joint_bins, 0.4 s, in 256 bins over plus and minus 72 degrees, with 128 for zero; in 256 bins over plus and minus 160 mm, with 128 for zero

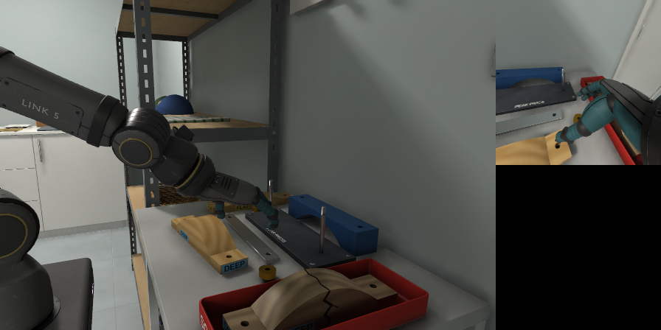R joints -25 -26 -48 135 5 16 19, 431 -100 923, 38 47 -80, 77 -64 0, 76, tips 13 -5 104, 18 83 106, 4 84 105. Torso joints 405. Base. Camera 229 -571 1118, 39 90 -20, 92 -40 1

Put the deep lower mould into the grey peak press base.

102 115 115 125 128 145 103 240 128 128 128 128 128 128 128 128 128 127 128 128 128
